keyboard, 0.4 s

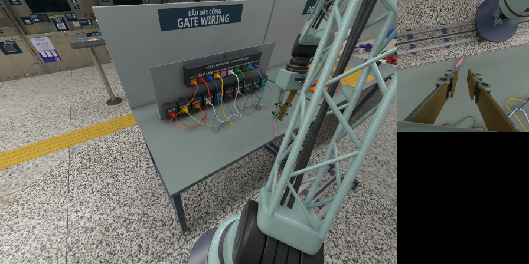R 440 517 649, -4 98 -17, -98 -7 -19, 25. Base. Head -29 44. Camera 630, 0 70 71, 100 0 0

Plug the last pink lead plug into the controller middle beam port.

> d9 f18 s27 i1 e21 j1
